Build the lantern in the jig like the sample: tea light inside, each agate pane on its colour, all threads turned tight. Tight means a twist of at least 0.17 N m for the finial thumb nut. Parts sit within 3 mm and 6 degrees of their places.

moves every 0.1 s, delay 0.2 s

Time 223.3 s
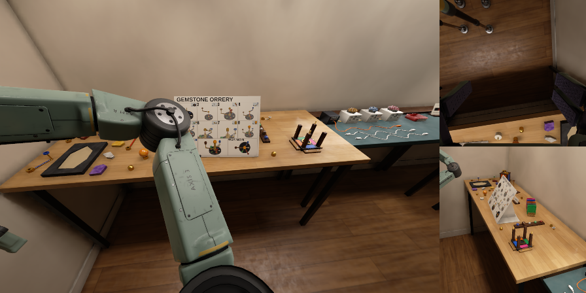C538 R399572276500600500401500510120e471542322

hold
R502500506
R505500517500499500500
R509501531500498500500
R512501542500498500500
R514501550500497500500
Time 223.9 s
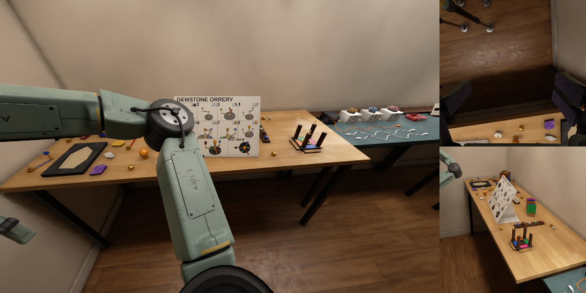C538 R401572281500600500400500509120e472543324

R515501552500497500500e533498508
R515501554500497500500e534496506
R516500553501497500500
R515501553501497500500e526500504
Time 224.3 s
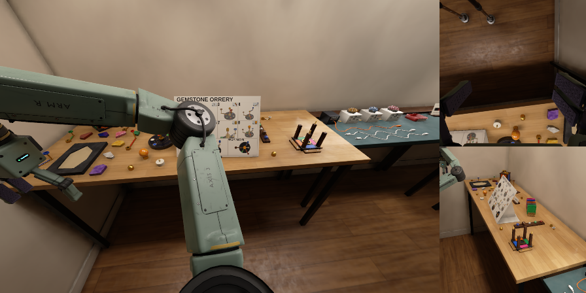C538 R407573302500600499400500505120e484546329

R515501552501498500500e524495501
R515500553501498500500e520499501
R515501554501497500500e514505503
R515501554500497500500
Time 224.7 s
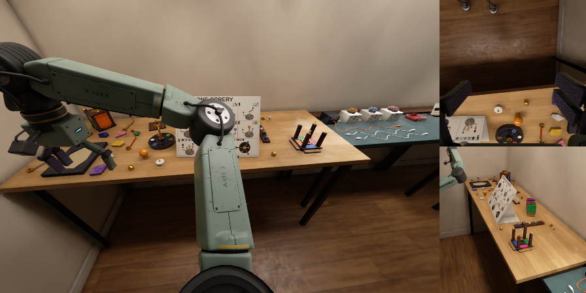C538 R413573324500600500400500501120e496545330

R515501552500497500500
R515501553501497499500e508496498
R515501553501497499500e505491496
R515500552501497500500
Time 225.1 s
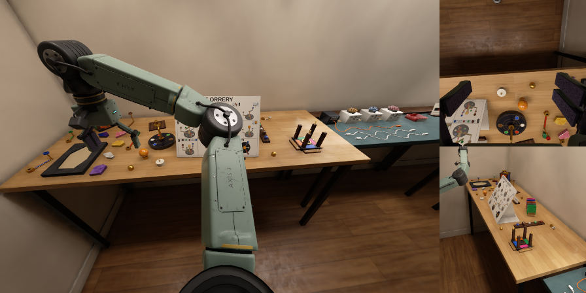C538 R420574347500600499400500496120e501548332

R514501551501497501500
R513503548501498500500
R510506540501498500500
R506510527
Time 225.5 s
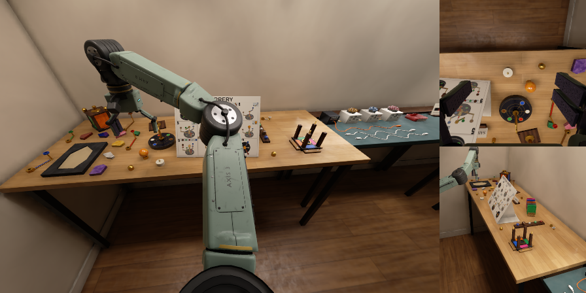C538 R425574367500600499400500492120e501546331

R503514515
R501514506
R500511502
R500506500
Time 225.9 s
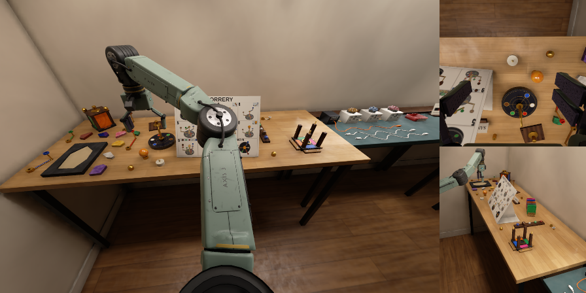C538 R429578379500600499400500491120e499549332

hold
hold
R499502500500499500460
R499511500500499500460
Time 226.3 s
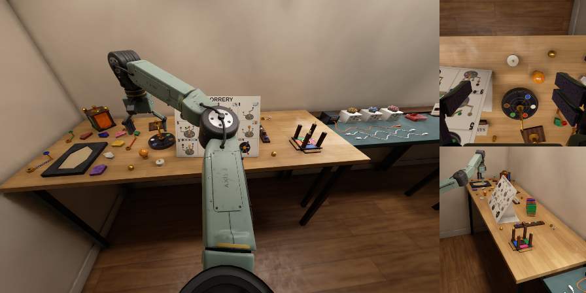C538 R429581380500600500400500491120e500550333

R500522500500500500460
R500536500500501500460
R500546500500500500460
R500551500500500500461
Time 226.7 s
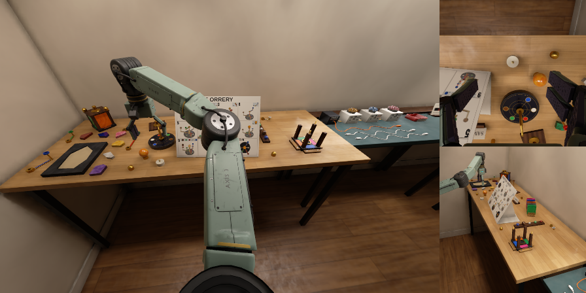C538 R429587380500600500400500490102e501552334

R500551500
R500546500
R500538500
R499529500
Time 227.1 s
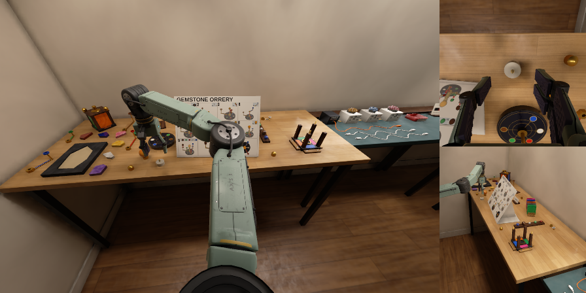C538 R429606380500600500400500490070e506563336

R500522500
R500514500
R500509500
R500503500
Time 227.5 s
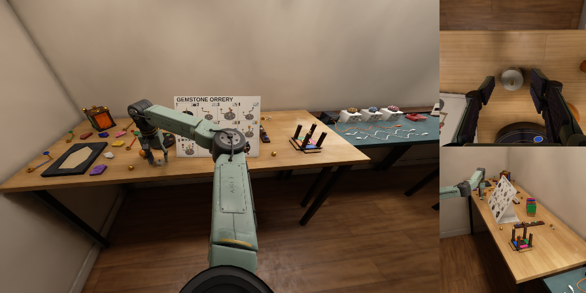C538 R429621380500600500400500490058e508569337

hold
hold
R500500500
R500500500500500500477
hold
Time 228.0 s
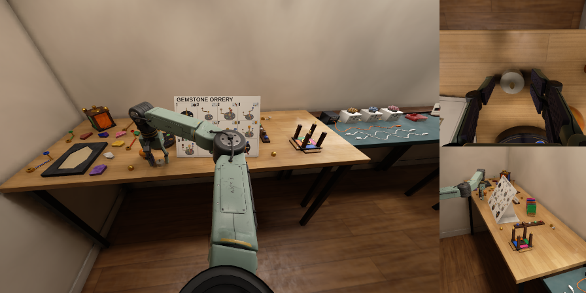C538 R429622380500600500400500490058e508570337

hold
hold
hold
hold
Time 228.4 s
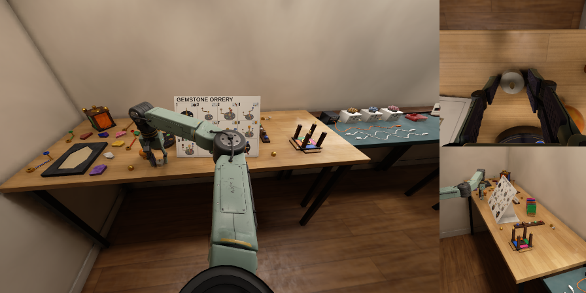C538 R429622380500600500400500490047e508570337

R500499500500500500497
R501490499
R503479498
R510469493500500500496
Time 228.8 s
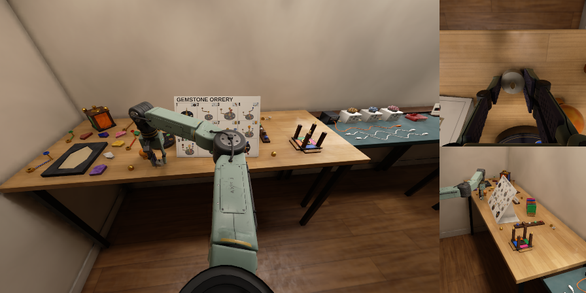C538 R429622380500600500400500490036e508570337

R520465486500500500508
R530470480500501500500
R538476474e542482489
R541481472499502500500e544478485
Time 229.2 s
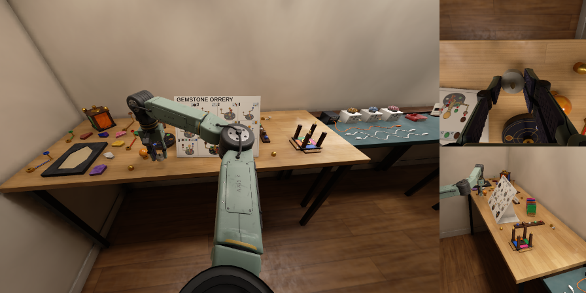C538 R435609375500600501400500490036e513564336

R542483471e545480482
R541484471
R542484470499501499500
R543483470499502499500
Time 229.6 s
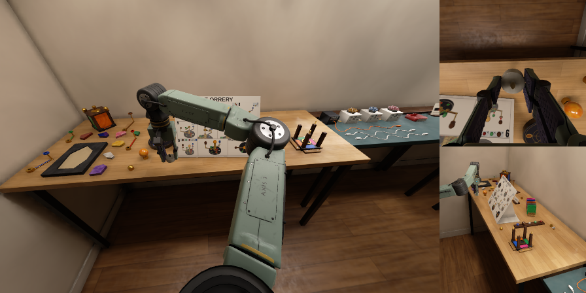C538 R452601364499600501400499493036e532557330

R542483471
R541483472498502500500
R542483471
R542483471499501499500
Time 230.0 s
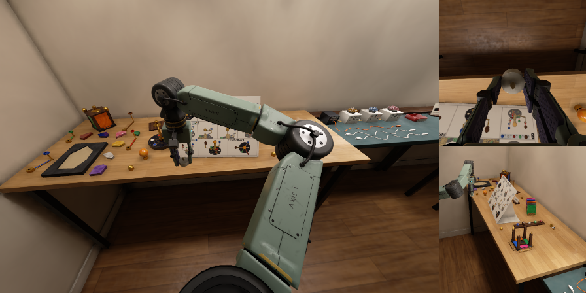C538 R469593351500600501400500494036e550553320

R542483471499501499500e534485460
R541483471499502500500e533483455
R541483471499502500500e530493458
R542483472e528500460
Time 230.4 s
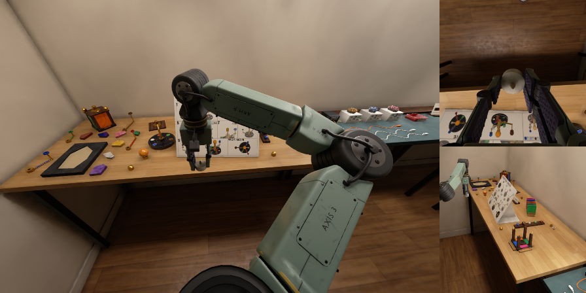C538 R487586339500600501400500497036e565550306

R540484473499501500500e525493453
R535486475e520491455
R528488480499501499500e514497467
R520488487
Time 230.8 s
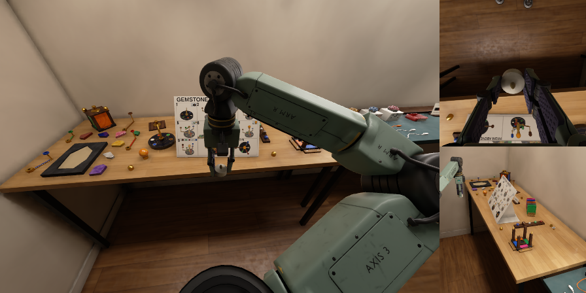C538 R502580329500600501400500499036e578547287

R512488492
R506489496
R502492499
hold
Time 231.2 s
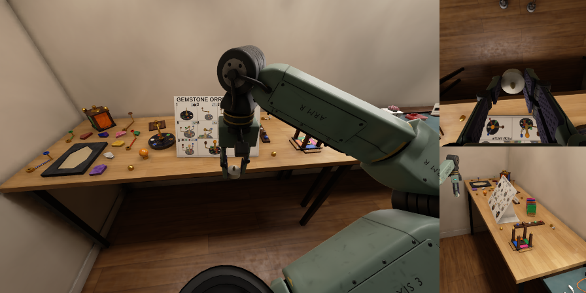C538 R512574322500600500400500499036e582547277

R500498500
hold
R500500500
hold
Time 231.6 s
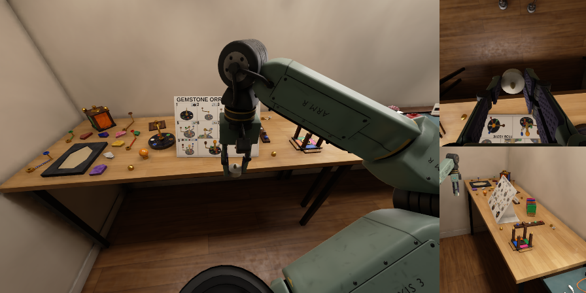C538 R512572322500600500400500499036e581546277

B504498500
B510494500
B517489500
B524485500
B531481500
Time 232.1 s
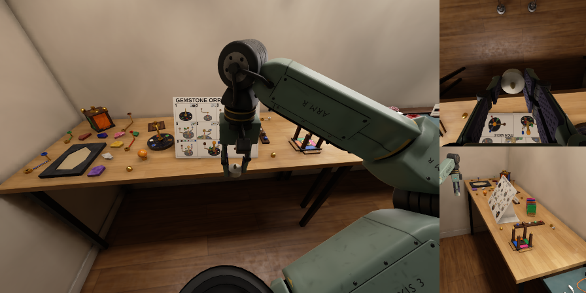C538 R512572322501600500400501499036e581546276

B537477500
B542474500
B547471500
B551468500
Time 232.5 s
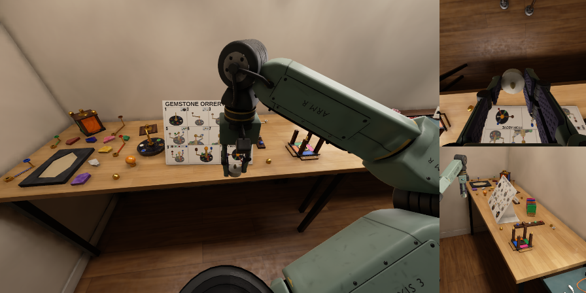C538 R512572322501600500400501499036e580546275

B555466500
B558464500
B561463500
B561462500
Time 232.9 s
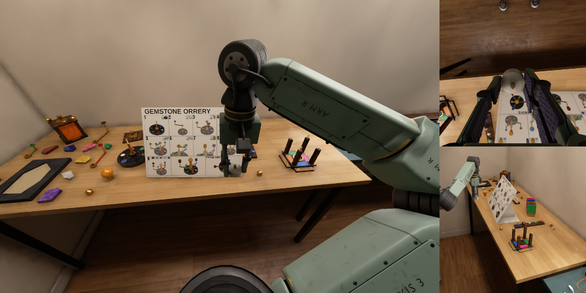C538 R512572322500600500400500499036e579546274

B561462500
B561462500
B561463500
B558465500
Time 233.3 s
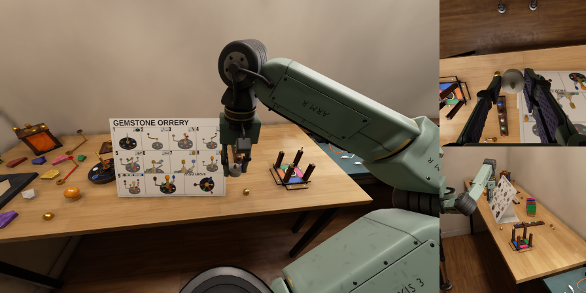C538 R512572322500600500400500499036e579546274

B554466500
B550469500
B547471500
B542474500
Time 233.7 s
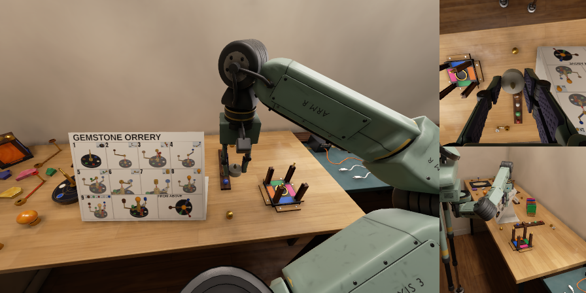C538 R512572322500600500400500499036e580546274

B535478500
B529482500
B522486500
B516490500
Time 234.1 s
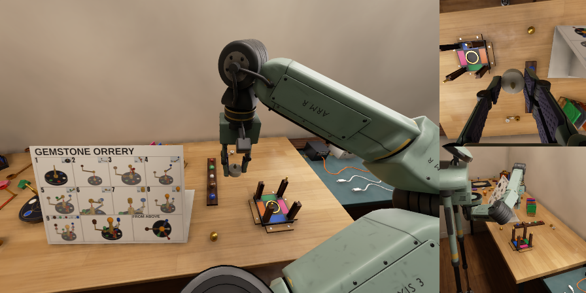C538 R512572322500600500400500499036e580546275

B509494500
hold
hold
hold
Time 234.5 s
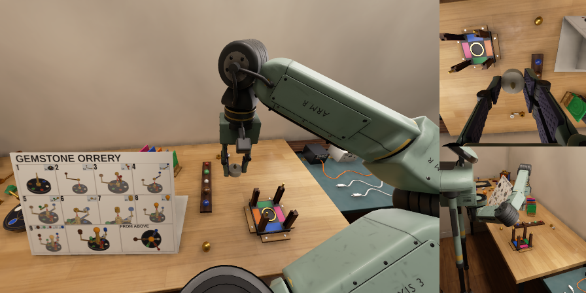C538 R512572322500600500400500499036e581546276

hold
hold
hold
R505502499500506500500
R510504498500513500500
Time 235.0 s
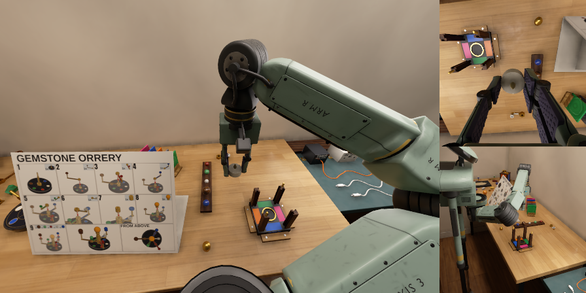C538 R512572322500600500400500499036e581546277

R516505496500521500500
R520507495500527500500
R523508494500531500500e506495465
R524508494500532500500e504493463
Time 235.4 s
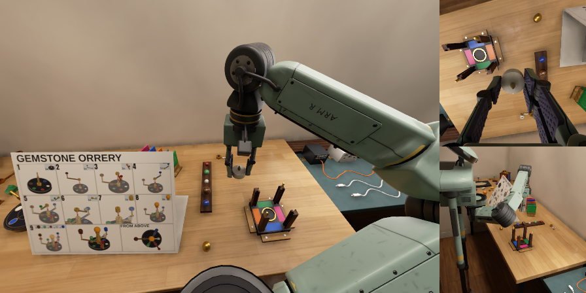C538 R516574321501600500401501517036e583546271

R524509494500533500500
R524509494500533500500
R524508494501532500500
R525508494501532500500
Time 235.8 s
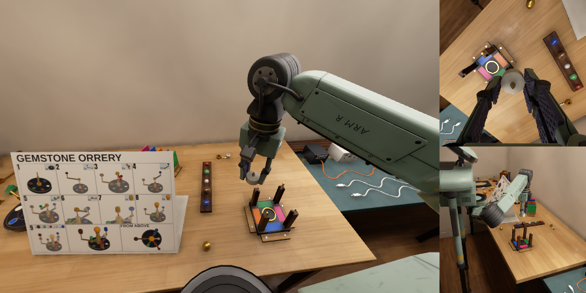C538 R525577319500600500417500555036e585544256

R524509494500532500500e500501474
R523509494500531500500e502507481
R518510495500525500500e502507485
R515511496500520499500
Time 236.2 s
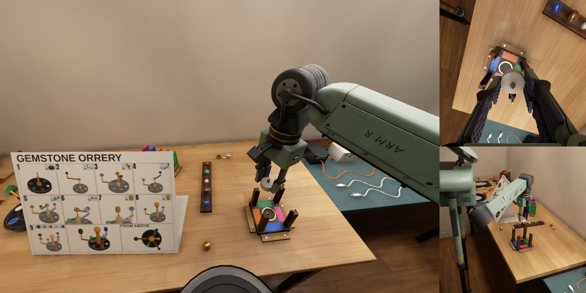C538 R535581316500600500452500588036e585543244

R510513498500513499500
R505515499500507500500
R502513500
R500508500
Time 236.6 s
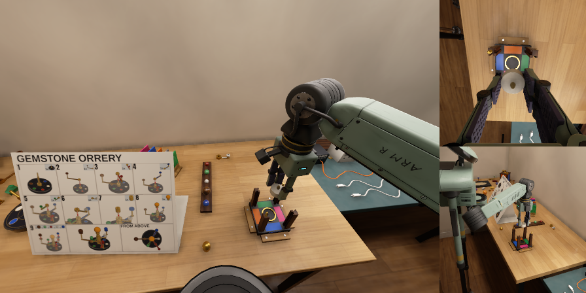C538 R543586314500600500487500599036e586546238

R500503500
hold
hold
R500509500
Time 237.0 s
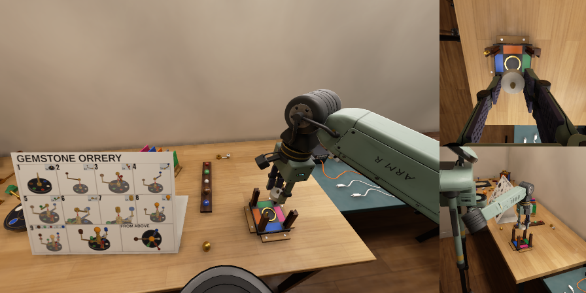C538 R543590314500600500489500599036e586547237

R500519500
R500530500
R500537500
R500537499
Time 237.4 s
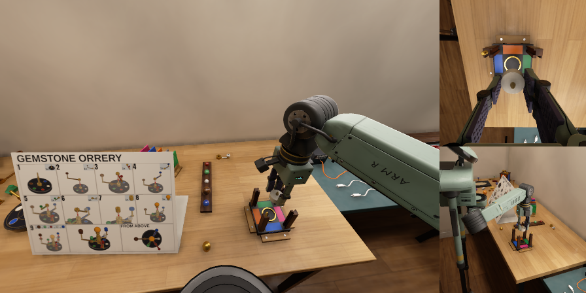C538 R543593314500600500489500599036e587549237

R500532500e503511498
R500526500
R500520500
R500514500
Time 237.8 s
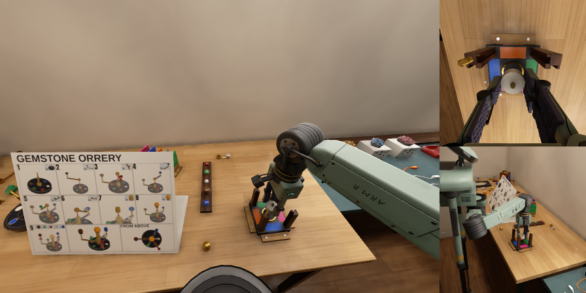C538 R543609314500600500489500599036e589555237

R500510500
R500508500
R500506500
hold
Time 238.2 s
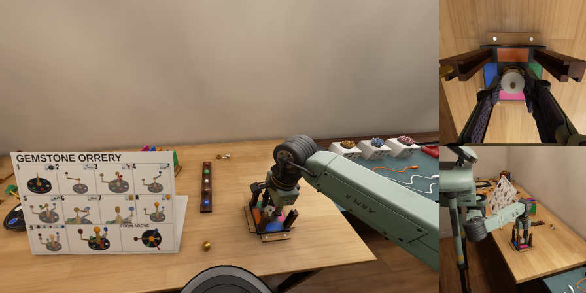C538 R543616314500600500489500599036e590558237

R500501500
hold
hold
R500500500500500500510
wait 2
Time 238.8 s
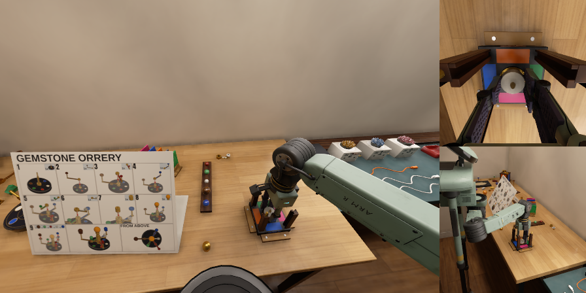C538 R543617314500600500489500599036e590558237

hold
hold
hold
R500494500
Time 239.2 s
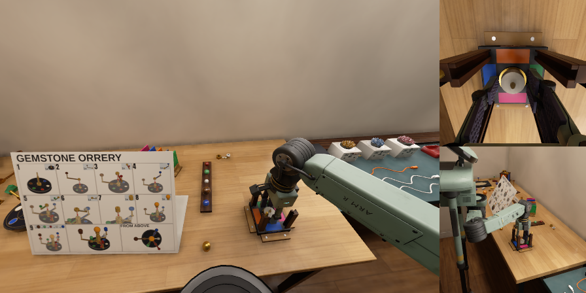C538 R543617314500600500489500599046e590558237

R500484500
R500471500
R500460500
R499452501
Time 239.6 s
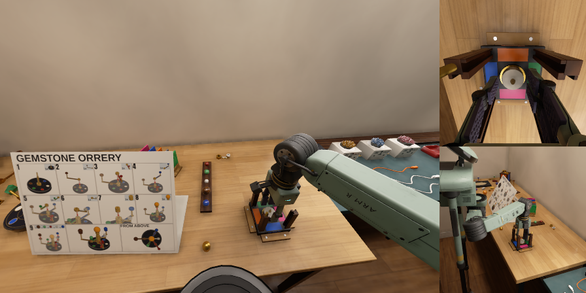C538 R543614314500600500489500599046e590557237

R498448502
R491451507500497500500
R480458515499492500500
R469470525499488500500e496486548
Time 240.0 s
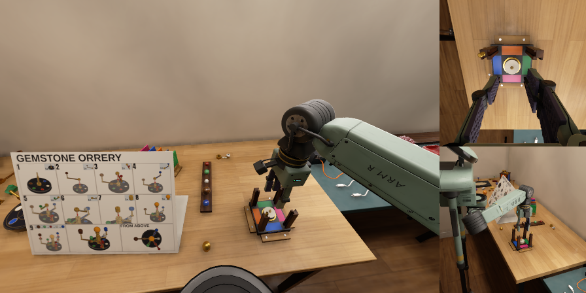C538 R543592315500600501489499599046e587549237

R462485531500485500500e497496560
R458496534500484500500
R457500534500483500500
R457500533500483500500
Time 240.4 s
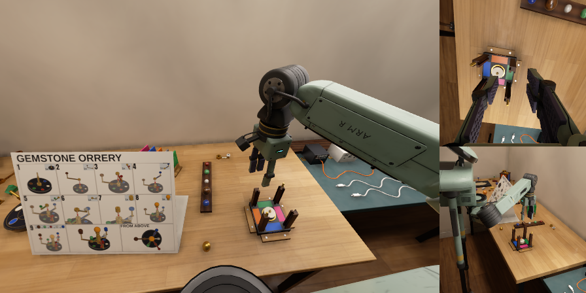C538 R529582325500600500470500596046e585544255

R457500532500483501500
R456501531501484501500
R454501530501484500500
R454500527501483500500
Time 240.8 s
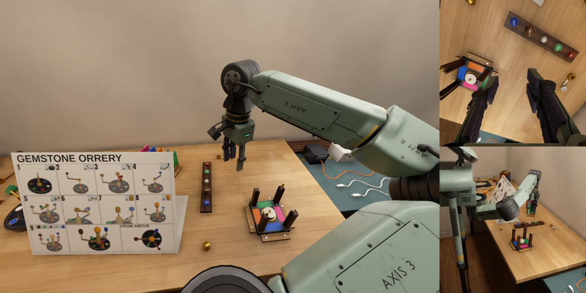C538 R511582339500600499448501585046e578541279

R453500526501483500500
R452500525501483501500
R452501523501484501500e463498536
R451501521501484500500
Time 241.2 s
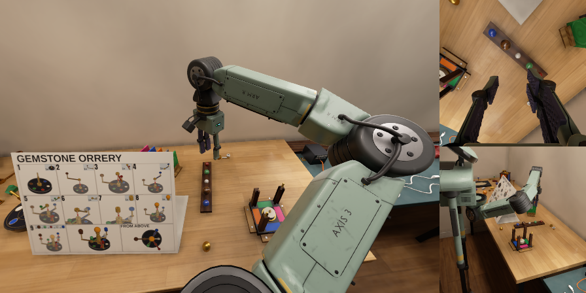C538 R491582351501600499429501570046e565540299

R449500520501483500500
R449500520501483501500
R450501519500484501500
R455502517501486500500
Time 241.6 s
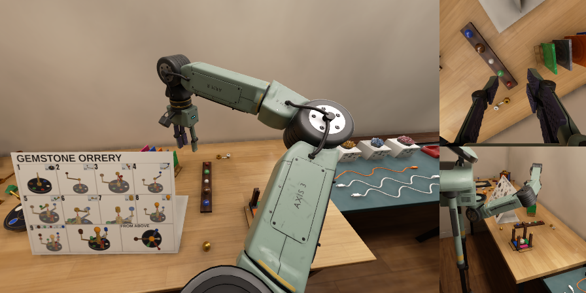C538 R470582360501600499414501551046e548539314

R462505514501487500500
R474510511501491501500
R485515507500495501500
R494515503
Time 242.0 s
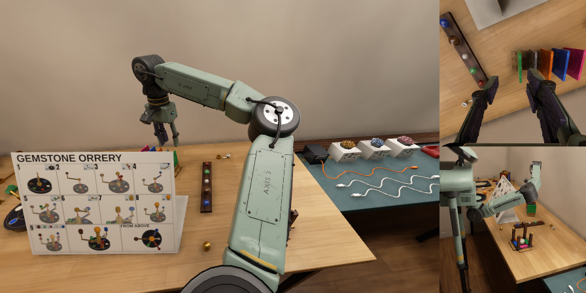C538 R452583366501600499405501532046e530542324

R498511501501499500500
R500506500
hold
hold
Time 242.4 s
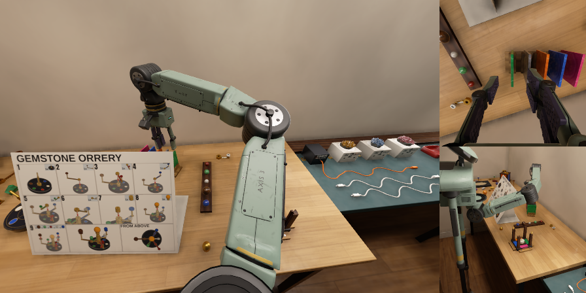C538 R449588367500600500404500529046e527545327

hold
R501510500500500500476
R501521500
R501528501
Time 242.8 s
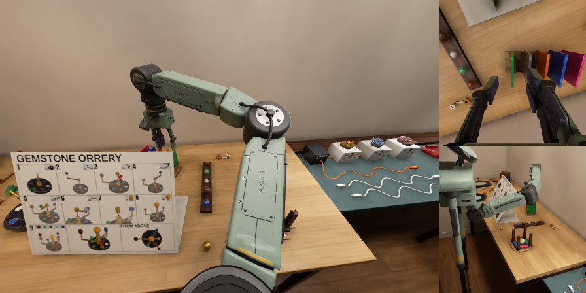C538 R449589367500600500404500529046e528545327

R500529500
R500525500
R500520500
R500513500
